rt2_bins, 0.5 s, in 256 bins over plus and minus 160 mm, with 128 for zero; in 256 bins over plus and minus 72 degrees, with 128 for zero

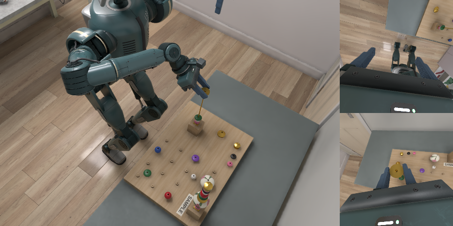R 513 -94 306, 66 25 -71, 35 -94 0, 34. L 391 214 456, 0 0 -100, 0 -100 0, 110. Base. Camera 741 -745 1118, -28 50 -82, 82 57 7

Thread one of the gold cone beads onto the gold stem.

0 129 129 54 128 128 128 181 128 128 128 128 128 128 0 128 128 128
